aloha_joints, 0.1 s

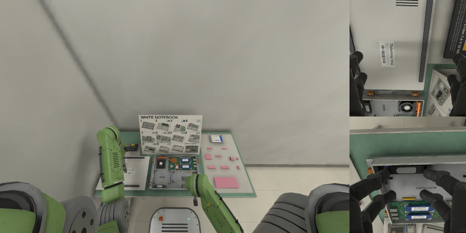R joints -34 -42 23 120 138 107 89, 292 -98 48, 26 1 -96, 0 100 1, 48, tips 18 -33 146, 18 31 147, -18 27 146, -18 -27 146. L joints 18 -28 61 78 123 144 -75, 407 304 118, 0 0 -100, 100 0 0, 126, tips 18 74 147, 18 -74 147, -18 -74 147, -18 74 147. Torso joints 826. Base. Camera 111 1 822, 68 0 -74, 0 -100 0
[0.318, -0.485, 1.071, 1.354, 2.148, 2.518, -1.312, 1.00, 0.018, 0.074, 0.147, 0.018, -0.074, 0.147, -0.018, -0.074, 0.147, -0.018, 0.074, 0.147, -0.592, -0.728, 0.401, 2.096, 2.404, 1.869, 1.556, 0.38, 0.018, -0.033, 0.146, 0.018, 0.031, 0.147, -0.018, 0.027, 0.146, -0.018, -0.027, 0.146, 0.826, 0.000, 0.000, 0.000]

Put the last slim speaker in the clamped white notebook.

[0.318, -0.485, 1.071, 1.354, 2.148, 2.517, -1.312, 1.00, 0.018, 0.074, 0.147, 0.018, -0.074, 0.147, -0.018, -0.074, 0.147, -0.018, 0.074, 0.147, -0.587, -0.740, 0.422, 2.117, 2.389, 1.898, 1.524, 0.56, 0.018, -0.043, 0.146, 0.018, 0.043, 0.147, -0.018, 0.042, 0.147, -0.018, -0.042, 0.147, 0.826, 0.000, 0.000, 0.000]
